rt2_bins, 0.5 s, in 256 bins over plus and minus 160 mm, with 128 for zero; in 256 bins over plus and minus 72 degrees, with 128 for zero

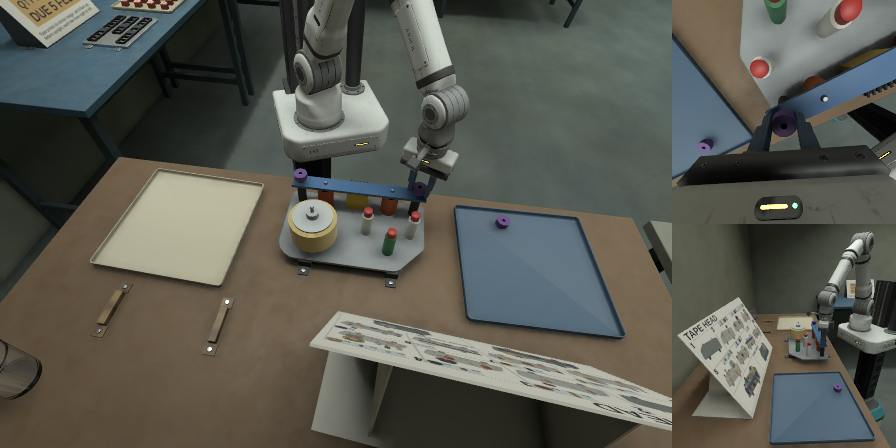R 484 158 129, 0 0 -100, -71 -70 0, 32. Base. Camera 980 -186 721, -59 16 -79, 24 97 2

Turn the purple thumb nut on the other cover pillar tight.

0 128 128 128 128 128 22 194 128 128 128
